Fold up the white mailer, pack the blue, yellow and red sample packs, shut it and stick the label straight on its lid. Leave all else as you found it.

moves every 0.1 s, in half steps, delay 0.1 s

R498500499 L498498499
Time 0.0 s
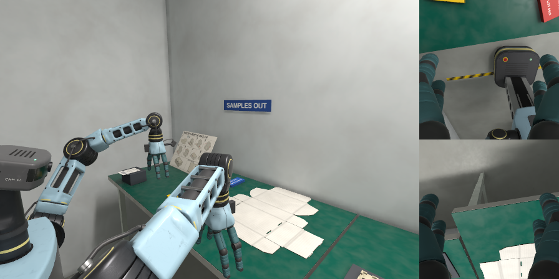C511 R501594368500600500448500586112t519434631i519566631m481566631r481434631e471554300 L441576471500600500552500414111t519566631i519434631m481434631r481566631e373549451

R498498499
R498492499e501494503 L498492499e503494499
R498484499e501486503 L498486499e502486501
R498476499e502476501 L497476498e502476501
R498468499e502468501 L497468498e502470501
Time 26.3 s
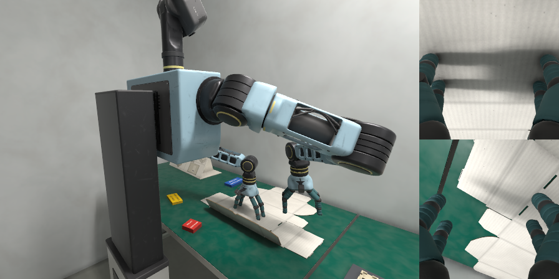C511 R584601430510599499408510538098t519443631i519557631m481557631r481443631e576527356 L542626474501600500435500576111t519566631i519434631m481434631r481566631e473549499

R628600526501580508500
R600590520501566506500
R559560512500542503500
hold
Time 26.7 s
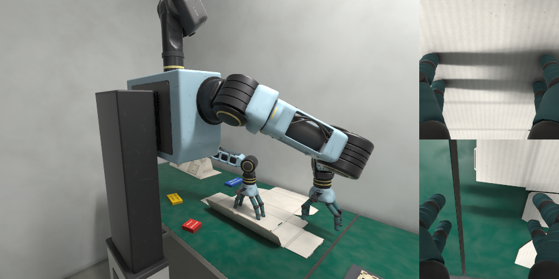C511 R604616433503600496431505573099t519442631i519558631m481558631r481442631e575533369 L542626474501600500435500576111t519566631i519434631m481434631r481567631e473549499

R504510501 Lr500491504
hold
Lt499492503
R500506503
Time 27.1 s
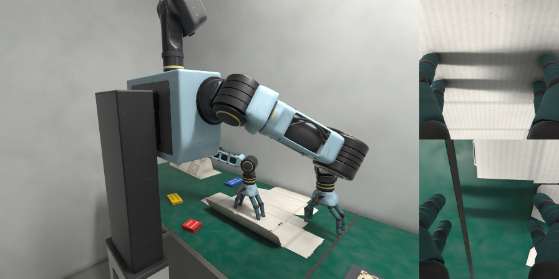C511 R606618433503600496435505576099t519442631i519558631m481558631r481442631e575535371 L542626474501600500435500576111t519566631i519434631m481434631r481567631e473549499

R503522502
R503542502500498500500 Lm500504501
R503548502 Lt500492503r500490503
R499544504
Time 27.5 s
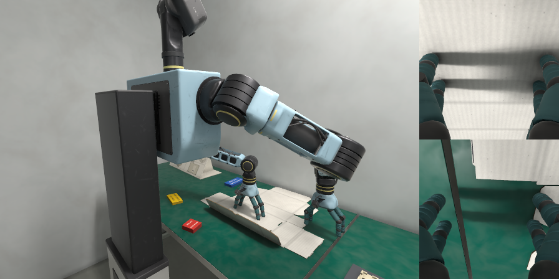C511 R606622434503600496435505576099t519442631i519558631m481558631r481442631e574536373 L542626474501600501435500576111t518566631i519434631m481434631r481567631e473549499

R492528511
R484516518
R485504516 Lr500490503
hold
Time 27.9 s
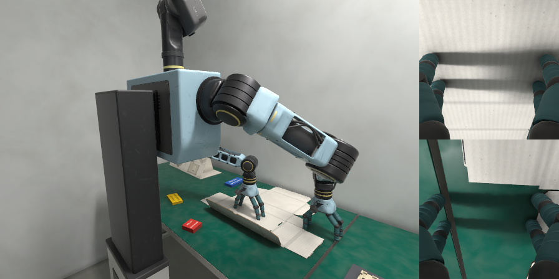C511 R605626435503600496434505575097t519442631i519555632m481555632r481442631e572538376 L542626474500600501435500576111t518566631i519434631m481434631r481566631e473549498

R491496508500500500500i500505499m500505499 Lr500490502
R495486506503500502500i500507499m500507499
R495478506506500505500i500509498m500509498
R495472506510498510500i500510498m500510498
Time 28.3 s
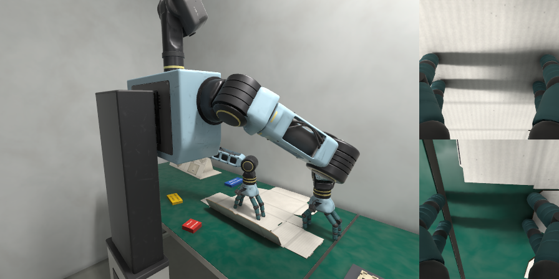C511 R605625436503600497435504576093t519442631i519552632m481552632r481442631e572538375 L542626474500600500435500576111t519566631i519434631m481434631r481566631e473549499

R494474508515498514500i500511497m500511497 Lr500491503
R492476511520498517500i500512497m500512497
R486478515524500521500i500513497m500513497 Lm500503502
R482478521528500523500i500513496m500514496 Lr500492503
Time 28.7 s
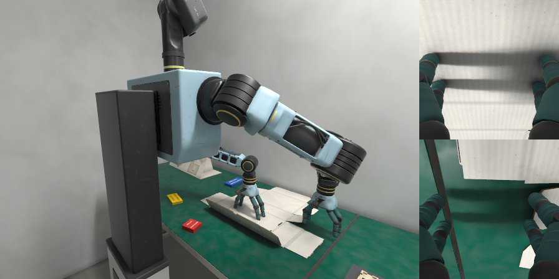C511 R604620436494600507435491575095t519442631i519553632m481553632r481442631e573537371 L542626474500600500435500576111t519566631i519434631m481434631r481565631e473549499

R477482528528500526500i500514496m500515496e499498484
R469486534528500526500i500514496m500515496 Lr500492504
R463490542522500521500i500514496m500515496
R457492547515500514500 Lt500491502i500504502
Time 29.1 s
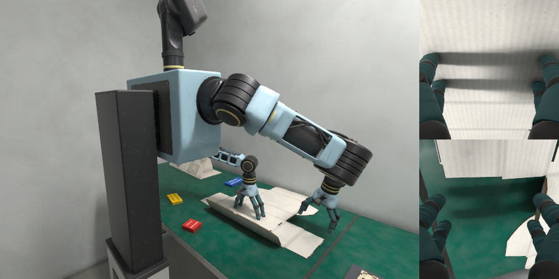C511 R601616440482596522437472573103t519442631i519561630m481561630r481442631e573536368 L542626474501600500435500576111t518566631i519434631m481434631r481565631e473549499

R454490551502498504500i500504499m500505498 Lr500492503
R453488552492498494500t500502500i500493502m500494501r500503500
R451490555485498486500i500489503m500489503 Lr500493502
R448496559480500483500t500505500i500488503m500488503r500505500
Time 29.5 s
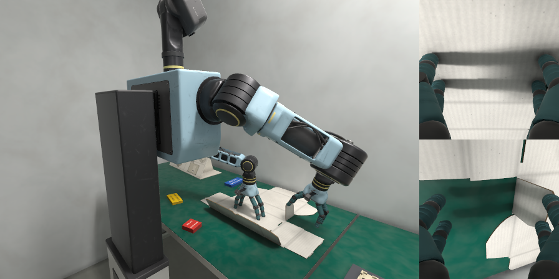C511 R593615449481596522437471572105t519444631i519565629m481565629r481444631e573537372 L542626474501600501435500576111t519564631i519434631m481434631r481565632e473549499

R448510559479500482500i500489502m500489502 Lr500494502
R452524557479500482500t500503501i500491503m500491503r500505501 Lt500494502m500504501
R458536549479500482500t500505501i500488503m500488503r500509502
R463540542479500482500 Lt500495503i500505502
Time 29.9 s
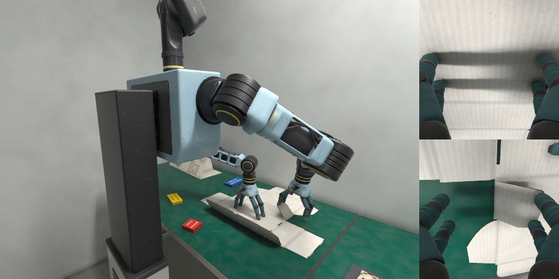C511 R585617458490599511435485575094t519448632i519558631m481558631r481449631e571539382 L542626474501600501435500576111t519564631i519434631m481434631r481565632e473549498

R465530539482500484500 Lr500495502
R467516537485500486500
R465502539490500490500t500501500i500493501m500493501r500503500 Lt500495502i500505502
R465496539493500492500t500506500i500491500m500491500r500508499 Li500505502r500495502
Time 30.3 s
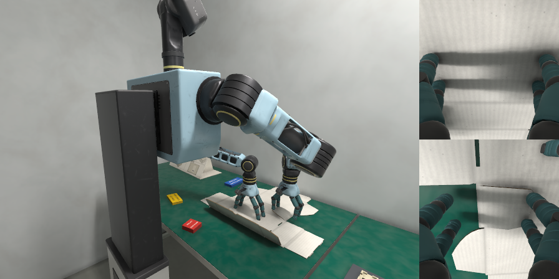C511 R580621464497600503435496576082t519451632i519550633m481550633r481455633e568540391 L542626474500600500435500576111t519565632i519434631m481434631r481566631e473549498

R481494528t500507500i500490500m500490500r500509499
R498494516t500507500i500491500m500491500r500509499
R512492504498500499500t500509499i500489499m500489499r500511499
R517492500t500511499i500488498m500488498r500513498
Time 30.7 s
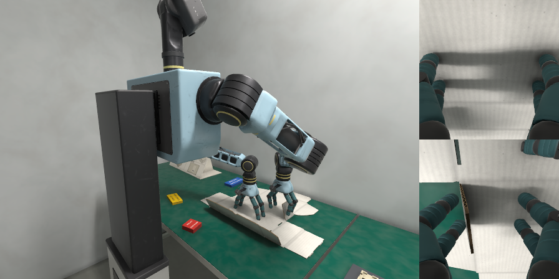C511 R578620468500600500435500576063t519460632i519539633m481539633r481464632e566540396 L542626474500600500435500576111t519565632i519434631m481434631r481566631e473549498

R520492500t500513498i500485497m500485497r500516497
R520492500t500515498i500483496m500483496r500518496 Lt500495501
R520492500t500499500i500502500m500502500r500496500
R520492497t500498501i500504501m500504501r500493502 Li500504501m500502501
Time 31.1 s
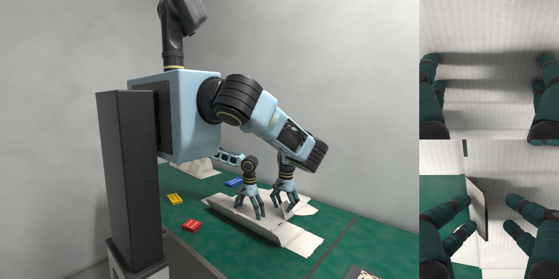C511 R581618468500600500435500576033t519474630i519524630m481523630r481478629e567539397 L542626474500600500435500576111t519565631i519434631m481434631r481566631e473549498

R520492497r500490502
R520492497i500499500m500499500r500499500 Lt500496501
R520492500t500505500i500492499m500492499r500508499 Lt500496502
R520492500i500495500m500495500r500505500 Lr500495501
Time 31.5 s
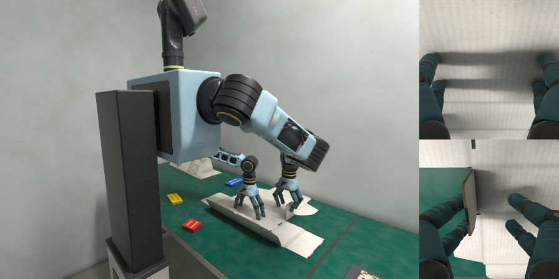C511 R584617467500600500434500576041t519471631i519527631m481527631r481472631e567538397 L542626474501600500435500576111t519566631i519434631m481434631r481566631e473549498

R520492500t500505500r500504500
R518492499t500509498i500488497m500488497r500512497 Lt500496502
R518492499t500516494i500476491m500476491r500524491
R518492499t500504501i500497501m500498501r500503501
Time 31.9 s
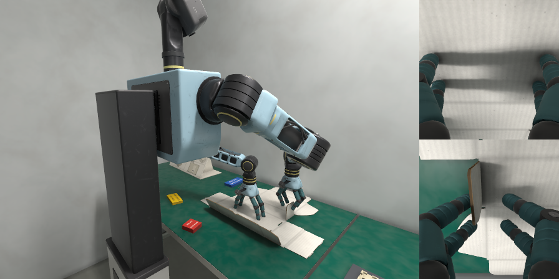C511 R587615467500600500434500576018t519481629i519515628m481515628r481484628e568537397 L542626474500600500435500576111t519566631i519434631m481434631r481566631e473549498

R520492500t500504499i500495499m500495499r500505499 Li500503502r500496502
R518494499t500495503i500511504m500511504r500490504
R513496500i500507502m500507502
Rr500494502
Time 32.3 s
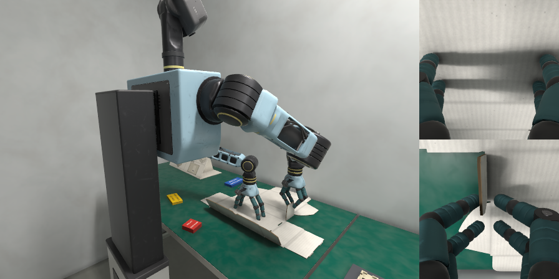C511 R590614467500600500435500576019t519482630i519517630m481517630r481483630e568536397 L542626474500600500435500576111t519566631i519434631m481434631r481566631e473549498

Lt500496501
Rt500504500i500497501m500497501r500503501
hold
Rt500504500m500496500 Li500503501m500502501
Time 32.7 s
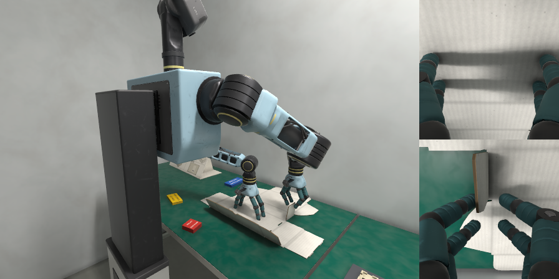C511 R590614467500600500435500576018t519483631i519517631m481517631r481483631e568536397 L542626474501600500435500576111t519566631i519434632m481434631r481566631e473549498

Rt500504500i500495500m500495500r500505500
Rt500504500i500495500m500495500r500505500
Rt500504500i500495500m500495500r500505500
Rt500504500i500495500m500495500r500505500 Lm500501501
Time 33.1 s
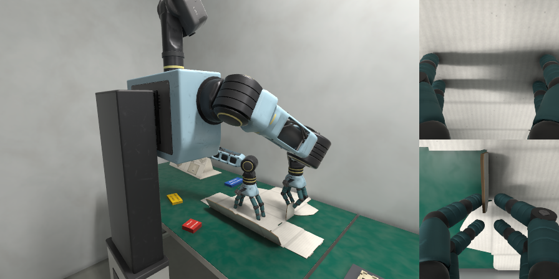C511 R590614467500600500435500576009t519488631i519512631m481512631r481488631e568536397 L542626474501600500435500576111t519566631i519434631m481434631r481566631e473549498

Rt500504500i500495500m500495500r500505500
Rt500505500i500495500m500495500r500505500
Rt500505500i500495500m500495500r500505500 Lr500496502
Rt500501499i500498499m500499499r500501499
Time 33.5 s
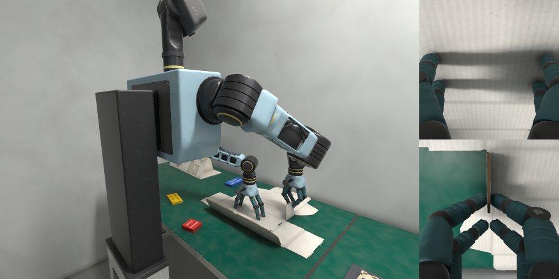C511 R590614467500600500435500576000t519492631i519508632m481507631r481493631e568536397 L542626474501600500435500576111t519566631i519434631m481434632r481566631e473549499

Rt500509495i500484491m500486492r500514492
Rt500517489i500471481m500473482r500527482 Lt500497502
Rt500523485i500465473m500466474r500534474 Li500502501
Ri500466475m500468476r500532476 Lm500501500
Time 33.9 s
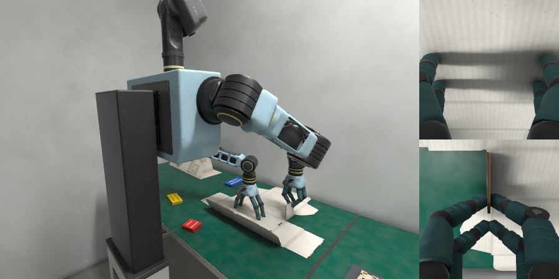C511 R590614467500600500435500576000t519494629i519506630m481505630r481495629e568536397 L542626474501600500435500576111t519566631i519434631m481434632r481566631e473549499

R502498501t500521487
hold
R498494499502500497500e509492492 Li500502500m500501500
R493488492505500494500
R482478484511500488500 Lm500501500
R472472474516500482500
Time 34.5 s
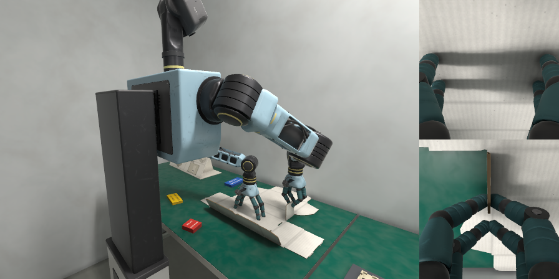C511 R590613466502600502435500576000t519494629i519506630m481505630r481495629e570536394 L542626474500600500435500576111t519566631i519434631m481434631r481566631e473549498

R461468465521500476500 Lt500496501
R452470461519502472500
R443476459517508468500
R437484460515514464500
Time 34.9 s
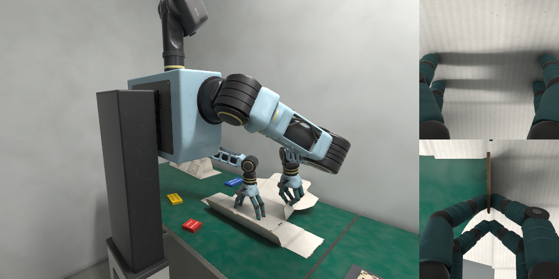C511 R585610462515598511435501576000t518494629i519506630m481505630r481495629e573535382 L542626474500600500435500576111t519566631i519434631m481434631r481566631e473549498

R435492463513524462500
R434502468514532465500 Li500501502
R438510473516538469500 Lt499496501r500495501
R441516475519540474500
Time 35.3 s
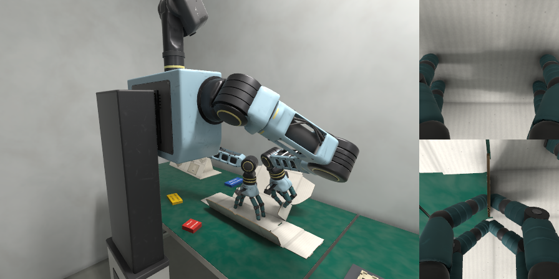C511 R575608456539590517447508584000t518494629i519506630m481505630r481495629e571540375 L542626474500600500435500576111t519566631i519434631m481434631r481566631e473549498

R451518478520536480500 Lm500501501
R462518481518528486500 Lm500501501
R472516487513518492500
R480518490508510496500 Lr500496502
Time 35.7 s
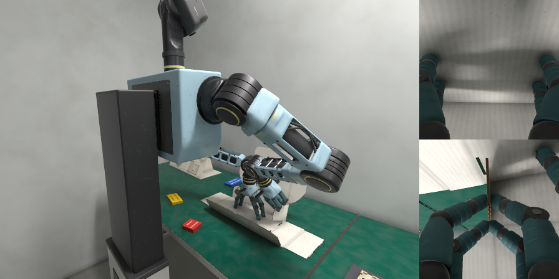C511 R569610453552583518463504593000t518494629i519506630m481505630r481495629e568544375 L542626474500600500435500576111t518566631i519433632m481434631r481566631e473549499

R483522492 Li500502500
R488526493
R491526496i500466474 Lt500497502
hold
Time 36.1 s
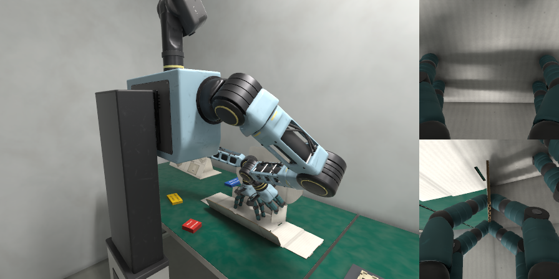C511 R567612452557580519467500594000t518494629i519506630m481503628r481495629e566547375 L542626474501600500435500576111t518566631i519433631m481434631r481566631e473549498

R497522498495500506500 Li500503501
R500520497
Lt501497501m500502501
Rt500521487m500473481
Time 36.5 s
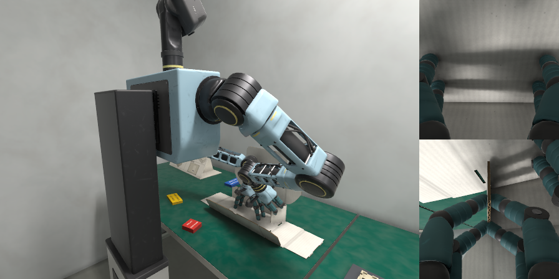C511 R567613452557580520467500595000t518494629i519506630m481501627r481494629e566547375 L542626474501600501435500576111t518566631i519434631m481434631r481566631e473549498

L494518505r500497502
L474494528496498502500
L451468555494498505500
L426456587492498507500t500499500
L414454603492500507500t500502499i500501500m500501500r500501499
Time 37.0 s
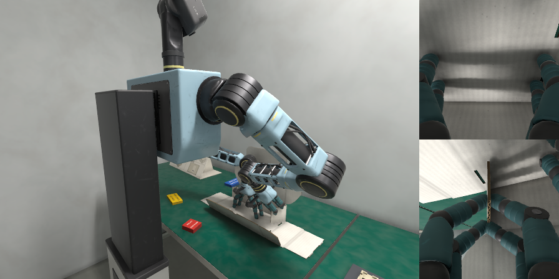C511 R567613452557580520467500594000t518494629i519506630m481501626r481492630e566547375 L539625477499600500435500576111t519563632i519435631m481434631r481563633e470549501

L407464610494500508500t500503499i500499500m500499500r500503499
L404474613493500510500i500498499m500499499r500503498
L403480615493500510500
L402486616493500510500e413460549
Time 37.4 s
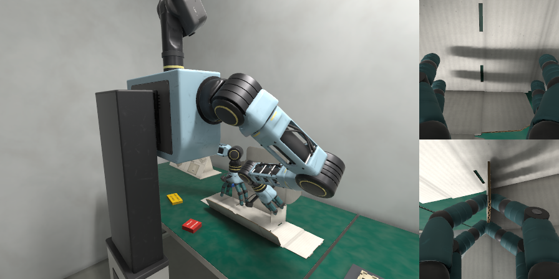C511 R567613452557580519467500595000t518494629i519506630m481501626r481492630e566547375 L525618494496600496435500576111t519566631i519435631m481434632r481565632e456544514

Re504498505 L402490616493500510500e417458543
L409492614493500510500
L443498605492500511500
L484504591490500513500
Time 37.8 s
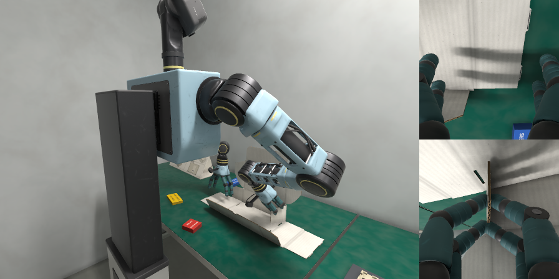C511 R567613452557580519467500595000t518494629i519506630m481501626r481492630e566547375 L510616513491599492435501576111t519566631i519434631m481434631r481566631e442538521

L527510568490500513500
L550514543492500511500
L561514506492500511500
L556514472492500511500
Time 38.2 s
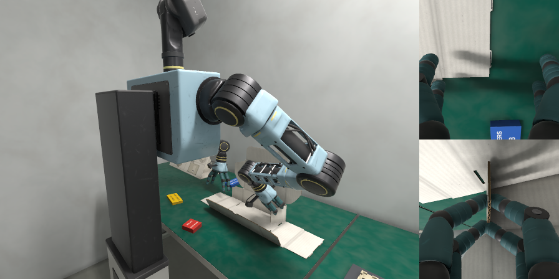C511 R567613452557580519467500595000t518494629i519506630m481501626r481492630e566546375 L511618527484598485435501576111t519566631i519434631m481434631r481566631e452538520

L523508447496500505500
L484504435504500498500
L460502427510500490500
L459500419514502485500
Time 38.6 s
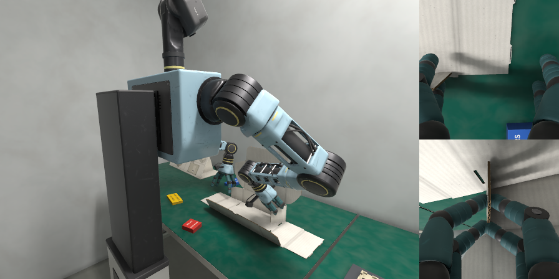C511 R567613452556580519467500595000t518494629i519506630m481501626r481492630e566546375 L514619519482597484435500576111t519566631i519434631m481434631r481566631e451540519

L478502410516502482500
L500502404517500480500
L526504409518500476500m500499500
L544504418519500474500e511516486
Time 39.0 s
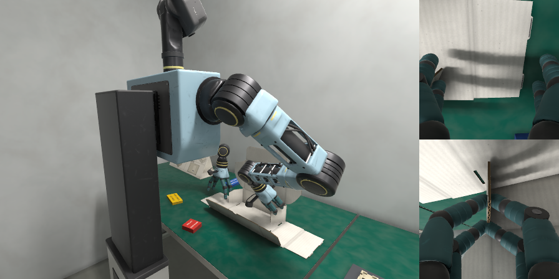C511 R566613452557580519468500595000t518494629i519506630m481501626r481492630e566546375 L510619505492599494435499576111t519566631i519434631m481435631r481566631e443542519

L564506435519500474500m500498500
L576506452521500476500
L581506476518500479500m500497499
L579504495516502482500
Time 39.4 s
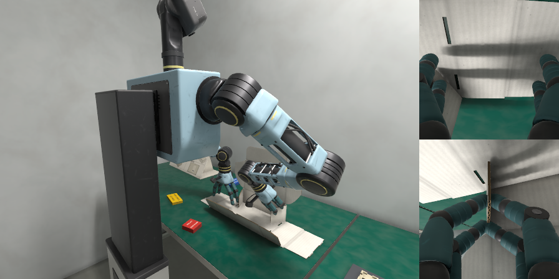C511 R566613452557580519467500595000t518494629i519506630m481501626r481492630e566546375 L520621495506600505435500576111t519566631i519434631m481435632r481566631e449545515

L564502505m500497499
L541496509505500494500
L504468501
L473436492
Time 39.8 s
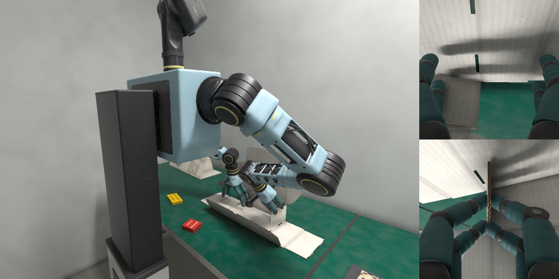C511 R567613452557580519467500595000t518494629i519506630m481501626r481492630e566546375 L530621496512599510435500576111t519566631i519434631m481433631r481566631e454546513

L454410485
L441404485501500498500
L420422500509500492500
L397446517519500482500m500501500
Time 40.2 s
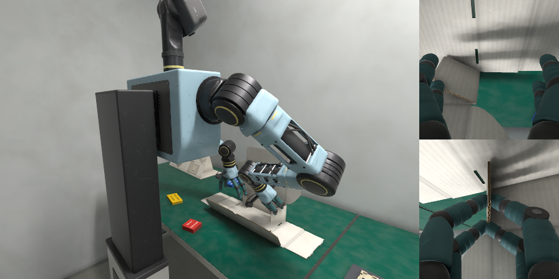C511 R566613452557580519467500595000t518494629i519506630m481501626r481492630e566546375 L524609494513599510435501576111t519566631i519434631m481432631r481566631e448542518

L376472522525500474500
L366488514529500469500
L365502496529500469500m500501500
L373512479527500470500
